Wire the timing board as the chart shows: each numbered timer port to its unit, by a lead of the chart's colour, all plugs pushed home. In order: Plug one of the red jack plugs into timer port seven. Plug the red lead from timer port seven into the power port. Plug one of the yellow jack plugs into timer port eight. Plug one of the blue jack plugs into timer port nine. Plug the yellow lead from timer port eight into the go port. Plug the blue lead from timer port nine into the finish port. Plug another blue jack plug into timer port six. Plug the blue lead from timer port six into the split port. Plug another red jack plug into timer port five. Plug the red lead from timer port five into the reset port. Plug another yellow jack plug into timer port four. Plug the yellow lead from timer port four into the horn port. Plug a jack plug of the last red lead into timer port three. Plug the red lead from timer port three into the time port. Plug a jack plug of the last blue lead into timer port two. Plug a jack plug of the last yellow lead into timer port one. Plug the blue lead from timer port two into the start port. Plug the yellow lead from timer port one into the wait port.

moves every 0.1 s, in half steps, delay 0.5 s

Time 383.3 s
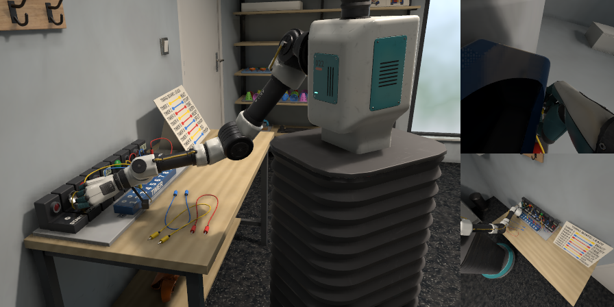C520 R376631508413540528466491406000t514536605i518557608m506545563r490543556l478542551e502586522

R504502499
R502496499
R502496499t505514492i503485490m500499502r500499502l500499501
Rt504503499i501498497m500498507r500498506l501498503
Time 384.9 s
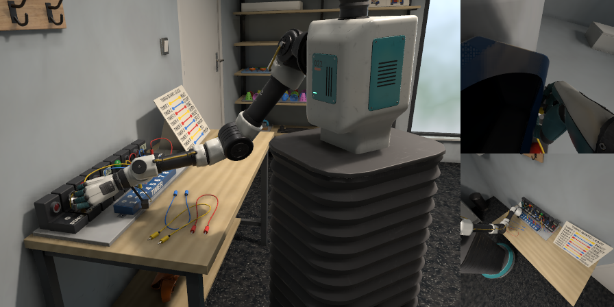C520 R376630508413541528466491406013t518528606i517568607m506544574r490540566l478540559e502587522

R510478497
hold
hold
hold
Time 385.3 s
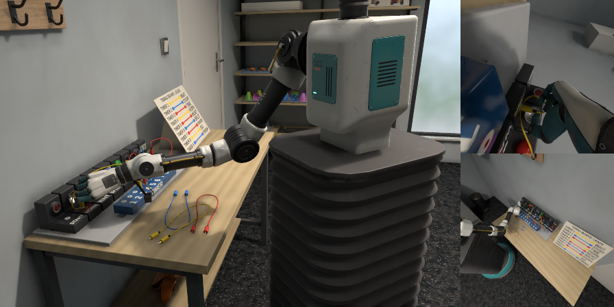C520 R380623507413541528466491406012t518528606i517566608m506544575r490540566l478539559e507589524

hold
R503486498498502501500
R503478498497504500500t499494500i499506500
R503472498492506499500t498485505i498517506
R504472499488510497500t498482513i498520516
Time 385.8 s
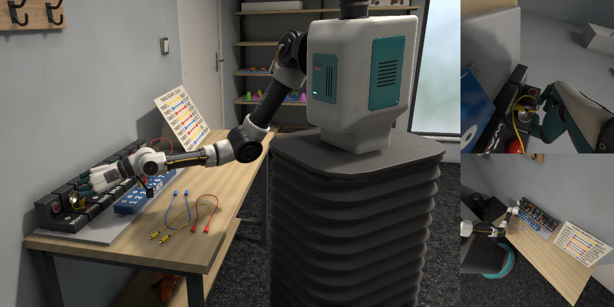C520 R381620507413541528466491406011t518528606i517566608m506544575r490540566l478539559e509590526

R504476499482516496500t498482516
R505480496476520495500t499489511
R504486495472522496500i500503501
R505488496469522496500i500502500
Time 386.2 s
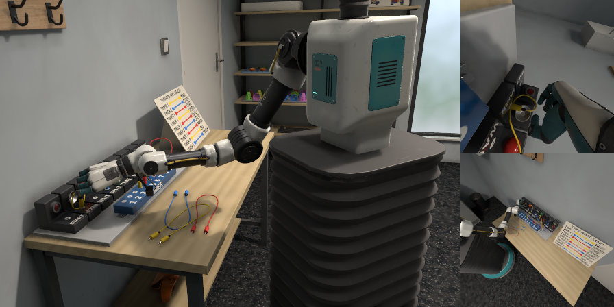C520 R381617507414542529463489408021t517522608i516572610m506544575r490540566l478539559e510590526

R505492496471522495500
R503492498471524495500
R503490498471524495500
R503490498471522495500
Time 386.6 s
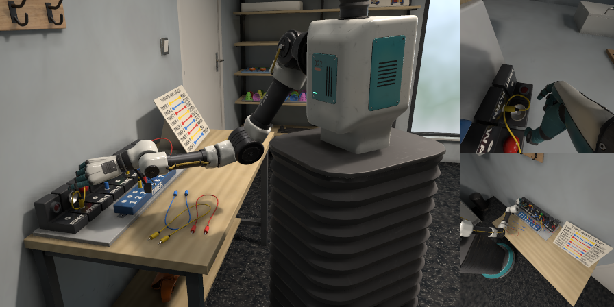C520 R382614507420550533451475416046t515505623i515587624m506544575r490540566l478539559e510591524

R503490498468522494500
R506492498468524494500
R506492498471524495500
R503490498471524495500
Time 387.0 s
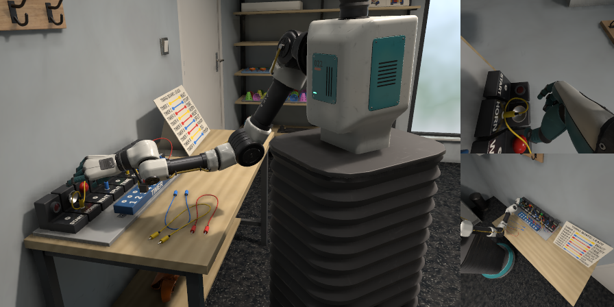C520 R383613506428561533436461433047t515505623i515589624m506544575r490540566l478539559e510592521

R503490498471522495500
R504492499472522494500
R504492499472524494500
R504492499471524495500
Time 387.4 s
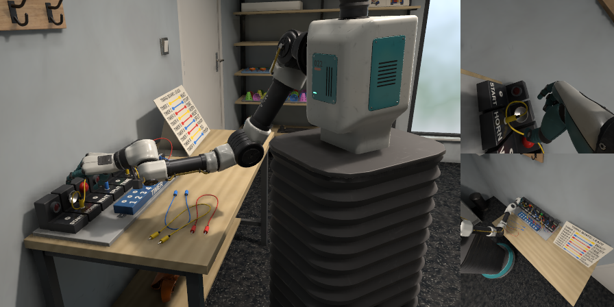C520 R384613506436571530425451455047t515505623i515589624m506544575r490540566l478539559e510592519

R504492499470522493500
R504492499470522493500
R504490499471524495500
R506492501472524494500
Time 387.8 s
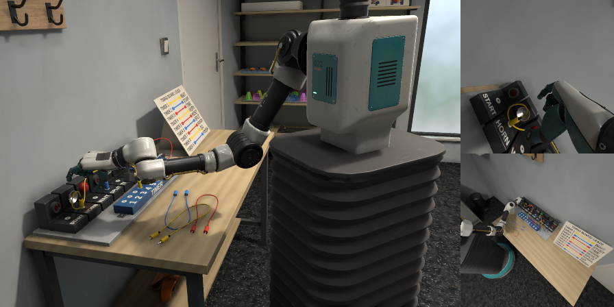C520 R384612505444580524417448480047t515505623i515589624m506544575r490540566l478539559e508591517

R506492501472522494500
R504492499471522495500
R504492499471522495500
R506492501472524494500
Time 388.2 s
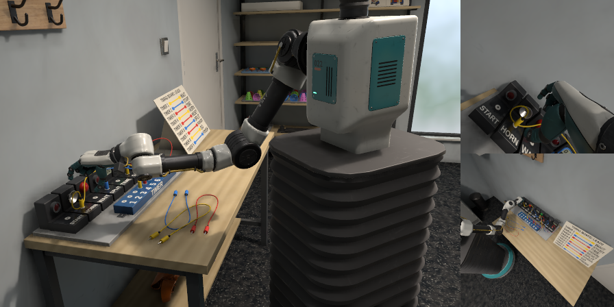C520 R385611505451586513413450507047t515505623i515589624m506544575r490540566l478539559e507591515

R506494501472524494500
R504494499471522495500
R504492499471522495500
R506492501472522494500
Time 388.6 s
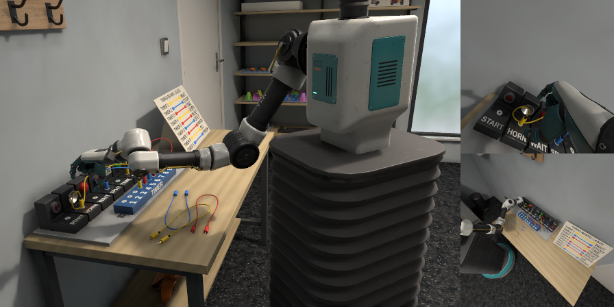C520 R386611505457590501415458531047t515505623i515589624m506544575r490540566l478539559e505590514

R506494501471522492500
R506494501470522493500
R506492501471524495500
R507494500472524494500
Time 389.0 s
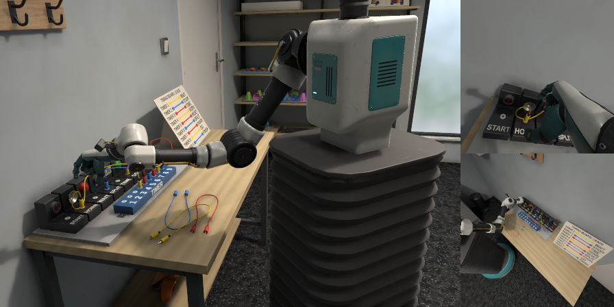C520 R386610504460591490420470551047t515505623i515589624m506544575r490540566l478539559e504589513

R507494500472522494500
R507494500471522495500
R506498501472520494500
R506504501475520494500
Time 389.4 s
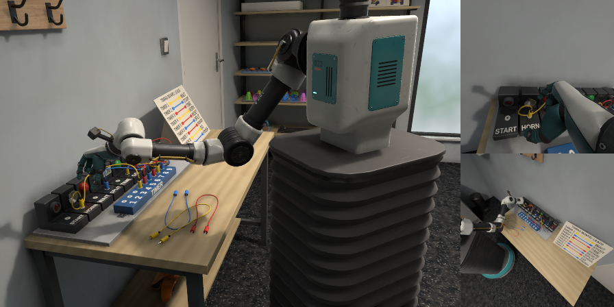C520 R387610504461589476429488569047t515505623i515589624m506544575r490540566l478539559e502588513

R506510501479516496500
R504514499486512498500
R504514499492506499500
R503512498
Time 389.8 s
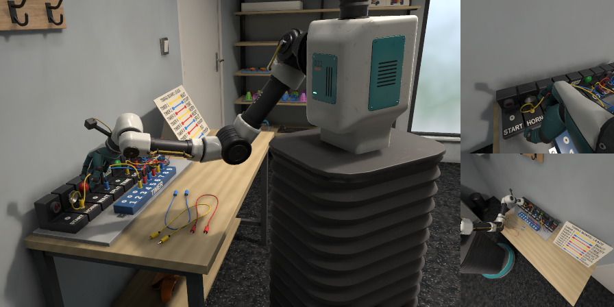C520 R388609504460584464442507581047t515505623i515589624m506544575r490540566l478539559e500587514

hold
R503498500
R503496500
hold
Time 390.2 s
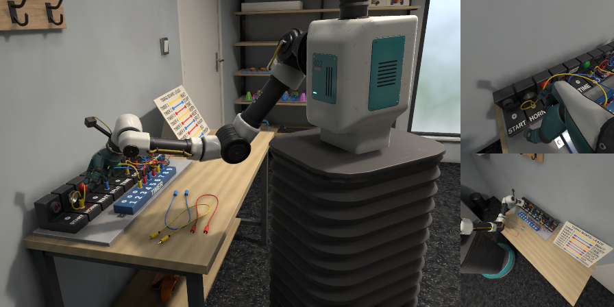C520 R388612504458580457451520585047t515505623i515589624m506544575r490540566l478539559e500586515

R502498499
R502512499
R502530499499502498500
R504548499
R502552499
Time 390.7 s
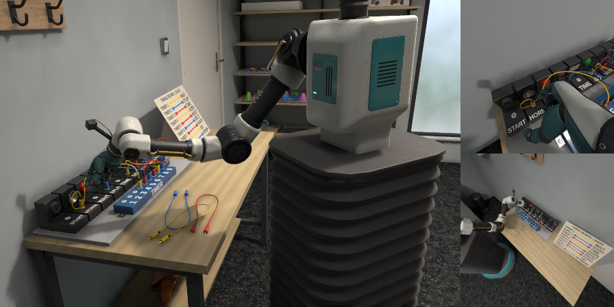C520 R389614504458580457451520585047t515505623i515589624m506544575r490540566l478539559e500587515

R502546499
R497530500
R488516504
R478504507
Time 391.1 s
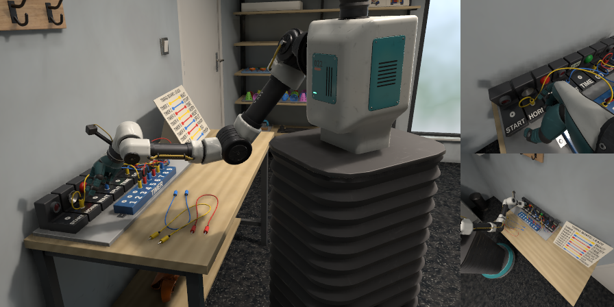C520 R388620504458580457452521585047t515505623i515589624m506544575r490540566l478539559e501587514

R478498507
R485494504
R502484499i500502500
R515468496
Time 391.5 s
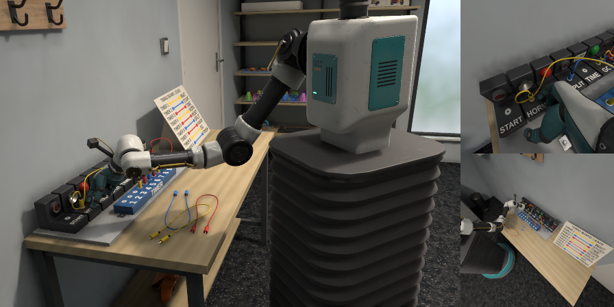C520 R387628504458580456452521585047t515505623i515589624m506544575r490540566l478539559e500587512

R524448495
R524436495
R518442494
R514454495
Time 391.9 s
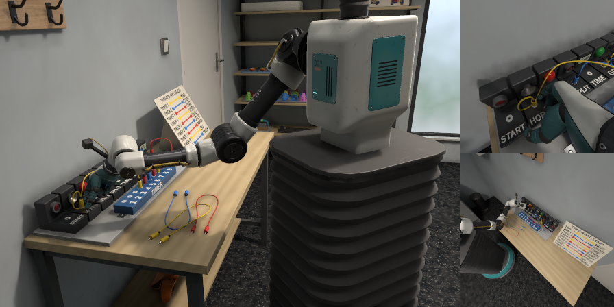C520 R383628505459580456452521585046t515505623i515588624m506544575r490540566l478539559e497584511

R508474497
hold
hold
hold
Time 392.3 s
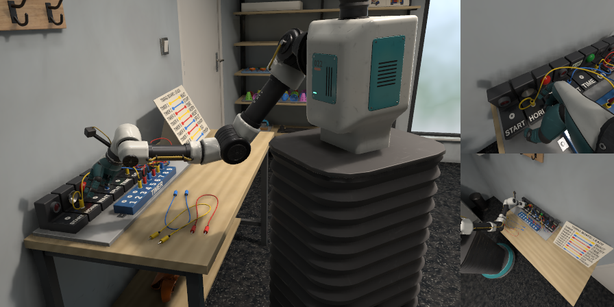C520 R388616504458580457452521585047t515505623i515589624m506544575r490540566l478539559e500586514

hold
R503496500
hold
hold
hold
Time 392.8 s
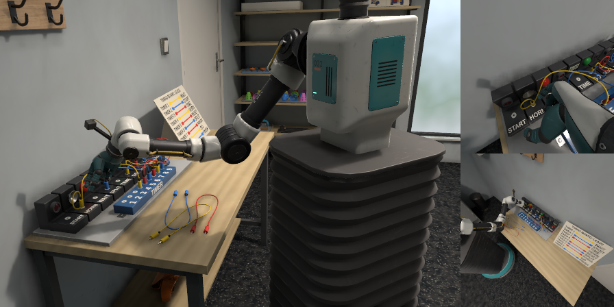C520 R388614504458580457452521585047t515505623i515589624m506544575r490540566l478539559e500586515

R502496499504496499500t500504495i500491489
R500496500508494501500t501510487i501488484
R499494498515490503500t501510484i501490486
R500496497520484503500t501510488i501491494
R499494498524480505500t501510494i501491498
R499494498528476506500t501510498i501494499
R499494498529476505500t501509500i501495500
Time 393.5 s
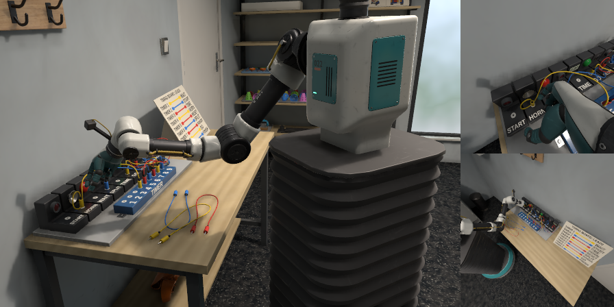C520 R388614504459581457451520585040t515508621i515582618m506544575r490540566l478539559e500586515

R498494497529476505500t499498500i500498500m500500499r500500499
R498494497529476505500t500503498i501491497m500500497r500500498l501500499
R499496498529476505500t500500499i500498500m499500500r500501500l501500501
R499494498529476505500t501502500m500500501r500500501
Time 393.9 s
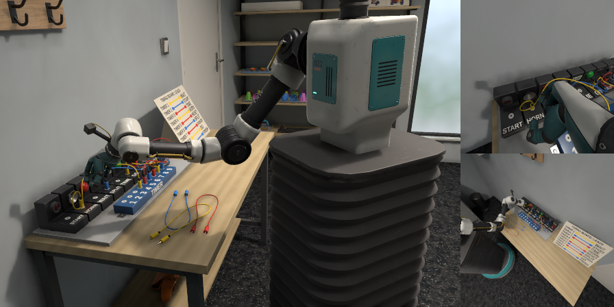C520 R388614504462586466440505580021t517521607i517570608m506544575r490540566l478539559e500587514

R499494498529476505500t500501500i500499500m500500501r500500501l500500501
R499494498528476506500t501509497i502491496m500500497r500500497l500500498
R500496497528476506500t500501500i500501500m500500501r500500499l500499500
R500496497530476507500m500500501
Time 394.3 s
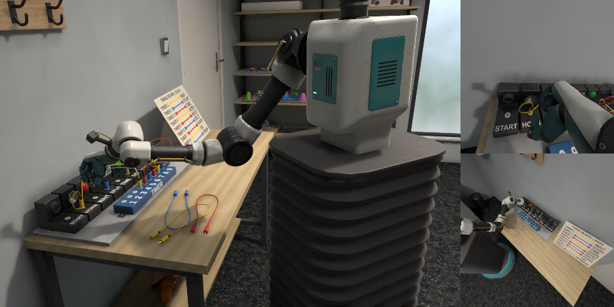C520 R387613504464591478426487566013t517526606i518564606m506544573r490540565l479539559e501587512

R500496497530476507500r500500502l500500501
R498496497529476505500
R499494498528476506500
R499496498528476506500
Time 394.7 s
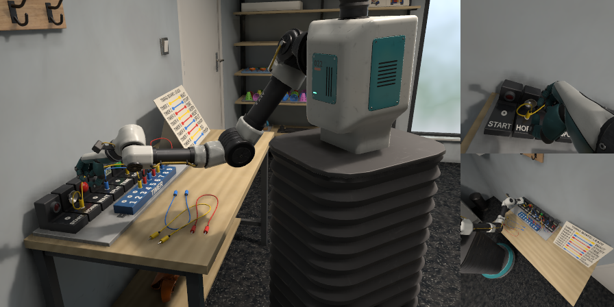C520 R386613505463593492417471547006t518531604i519560605m506544572r490540565l479539559e502588512

R499496498529476505500
R500496497529476505500
R502496499529476505500
R500496500529476505500
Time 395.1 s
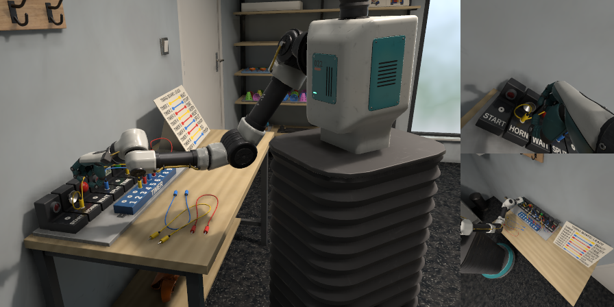C520 R385613505460591506412459524011t517528606i518566607m506544574r490540566l479539559e504589513

R500496500528476506500
R500498500529476505500
R502498499529476505500
R500496497529476505500
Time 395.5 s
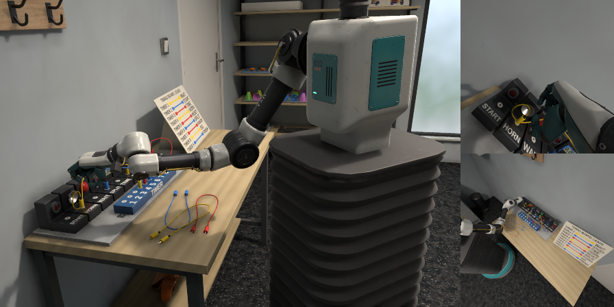C520 R384613505453586519412453495012t517528606i518566607m506544574r490540566l479539560e506590515

R499496498528476506500
R500496500526476505500
R501498502529476505500
R500498500529476505500
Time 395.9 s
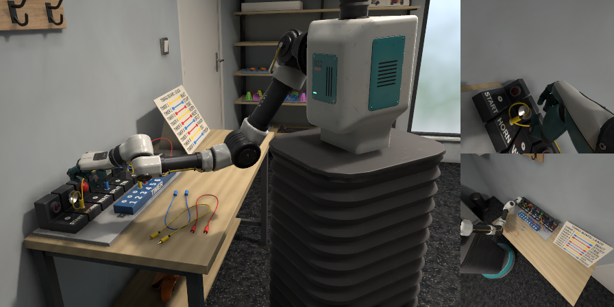C520 R384613506446579529417454469012t517528606i518566607m506544574r490540566l479539560e507591517

R500498500529476505500
R500496500529474505500
R501496502529476505500
R501496502529476505500
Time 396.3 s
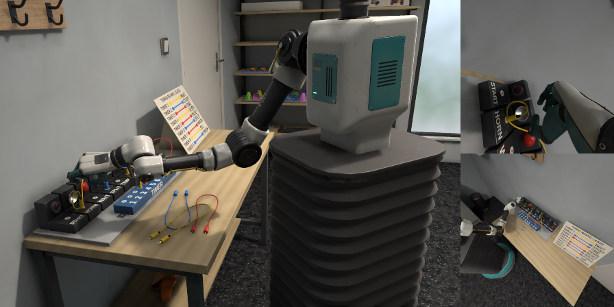C520 R383612506438571533425459448012t517528606i518566607m506544574r490540566l479539560e508591518

R500498500529476505500
R500498500529476505500
R501500502529476505500
R501504502528478504500
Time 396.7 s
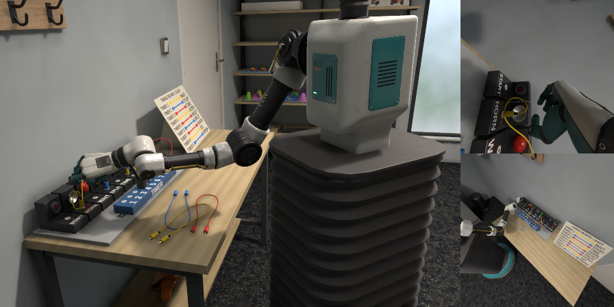C520 R382612506429561536438471427012t517528606i518566607m506544574r490540566l479539560e508591520

R501512502522480503500
R501520502517486502500
R501524502511492501500
R502522499506496501500
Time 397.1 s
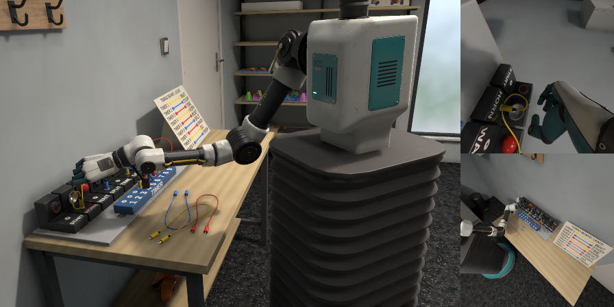C520 R381612506421550535453486413012t517528606i518566607m506544574r490540566l479539560e508590523

R503516498
R504508499
hold
hold
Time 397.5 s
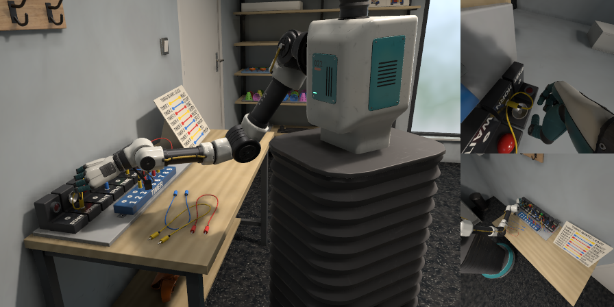C520 R381616507416543532464499407012t517528606i518566607m506544574r490540566l479539560e508590525

hold
R496508501
R490520503
R486530505
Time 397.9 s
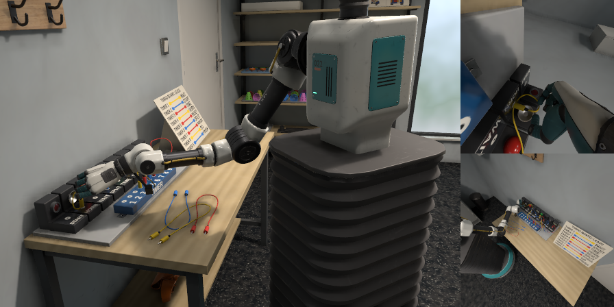C520 R381620507415542532465500406012t517528606i518566607m506544574r490540566l479539560e508590524

R485532507
R488526504
R492516503
R498504501
hold
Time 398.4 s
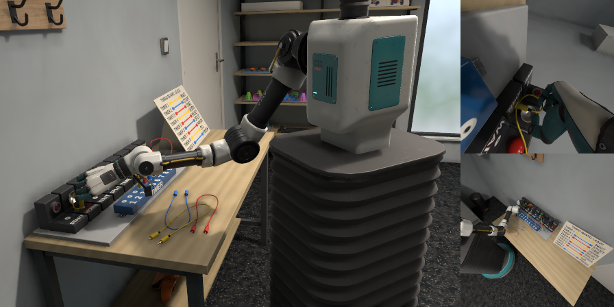C520 R379622507415543532465500406012t517528606i518566607m506544574r490540566l479539560e506589523

hold
Rt500504501i500496501
hold
Rt500504500i500495500
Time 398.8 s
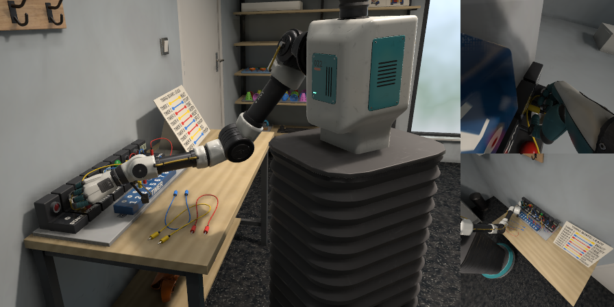C520 R376629508415542532465500406012t517528606i518566607m506544574r490540566l479539560e502587520

Rt500503500i501494500
Ri501494500
Rt500498500i501495500
Rt501502498i501495497r500500499
Rt501511494i502489493m500500497r500500497l500500498
